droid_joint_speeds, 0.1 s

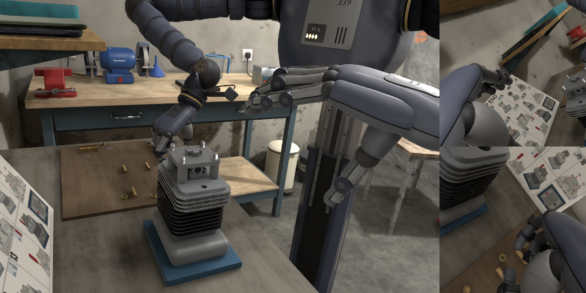R joints 79 54 -121 132 17 -71 104, 407 -194 959, 0 0 -100, 100 -3 0, 13, tips 18 27 106, 18 67 107, 7 44 74, -10 40 66, -21 39 59. L joints 51 35 -26 64 120 -87 -74, 594 197 1165, 3 -65 -76, -4 76 -65, 96, tips 15 12 123, 21 -106 124, 4 -107 125, -13 -107 121, -28 -103 103. Torso joints 837. Base. Camera 895 335 1286, -72 -58 -36, -65 76 7

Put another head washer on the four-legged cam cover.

[-0.51, 0.23, -0.21, 0.03, -0.77, 0.04, 0.23, 0.86, 0.000, 0.000, 0.000, 0.000, 0.000, 0.000, 0.000, 0.000, 0.000, 0.000, 0.000, 0.000, 0.000, 0.000, 0.000, 0.01, -0.01, 0.00, -0.05, 0.00, -0.02, -0.03, 0.00, 0.000, 0.000, 0.000, 0.000, 0.000, 0.000, 0.000, 0.000, 0.000, 0.000, 0.000, 0.000, 0.000, 0.000, 0.000, 0.000, 0.000, 0.000, 0.00]
